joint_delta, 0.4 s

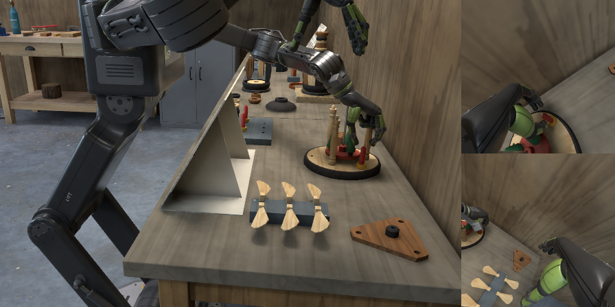R joints 98 54 -66 120 -104 98 -118, 448 -205 375, 0 0 -100, 100 0 0, 96, tips 15 -12 123, 21 106 124, 4 106 125, -13 107 122, -28 104 102. L joints 69 25 -82 86 36 -65 69, 599 54 106, 6 -9 -99, -100 3 -6, 27, tips 15 -26 125, 24 -67 125, 6 -68 125, -10 -40 66, -21 -39 59. Torso joints 453. Base. Camera 362 -1007 464, -11 93 -36, 99 12 1

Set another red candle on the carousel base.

R500500500500500500500500 L512502498505512494499499t500500500i500500500l500500500 B500500500
